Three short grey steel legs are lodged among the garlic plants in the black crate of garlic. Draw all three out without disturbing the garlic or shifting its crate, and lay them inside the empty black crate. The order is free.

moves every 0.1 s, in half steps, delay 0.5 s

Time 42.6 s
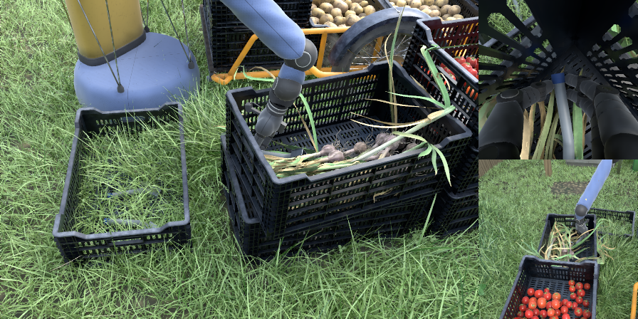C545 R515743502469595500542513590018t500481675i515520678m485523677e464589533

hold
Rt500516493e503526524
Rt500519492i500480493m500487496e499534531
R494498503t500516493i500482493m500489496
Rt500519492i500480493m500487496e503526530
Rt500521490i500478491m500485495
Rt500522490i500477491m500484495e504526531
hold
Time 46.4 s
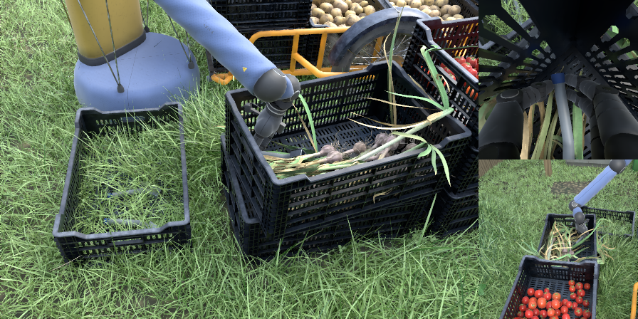C545 R515743502468595501542513590018t500481676i515520678m485522678e442618539

R491498502501502507500m500491497
R490500504501500507500t500518492i500480492m500488496
R490498504500498508500t500521491i500478491m500486495
R491498502t500522490i500477490m500485495
Rm500486495
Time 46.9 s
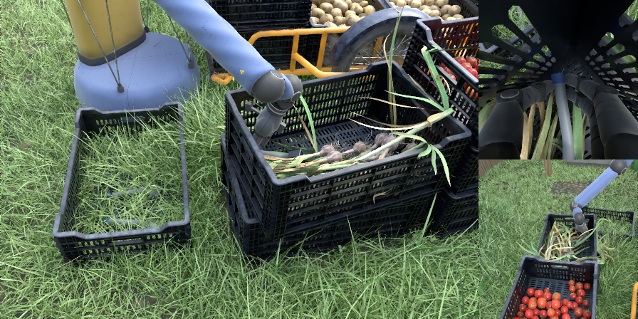C545 R513742502463593502541514590018t500481676i515520678m485523678e444618540

hold
hold
Rt500515494i500484494m500491497
Rt500503499i500496499m500498500
Rt500499500i500501500m500501500
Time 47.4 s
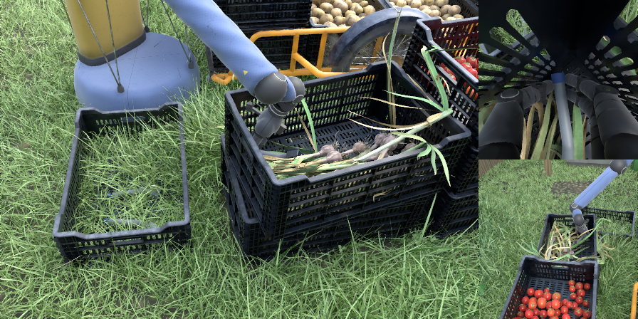C545 R512743503459591502540516590017t500481676i515520678m485522677e448615541

Rt500498500i500502500m500502500
Rt500497500i500503500m500503500
Rt500496500i500503500m500504500
hold
Rt500497500i500504500
Rt500497500i500502499m500499500
hold
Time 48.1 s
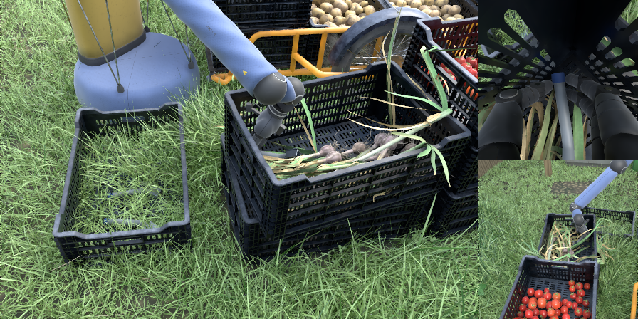C545 R511743503459591502540516590025t500477676i515523679m485526678e447615541

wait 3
Rt500499500
hold
R498494504
hold
hold
R501478501t500498500i500502500m500502500
R507458502
R513448502500500497500
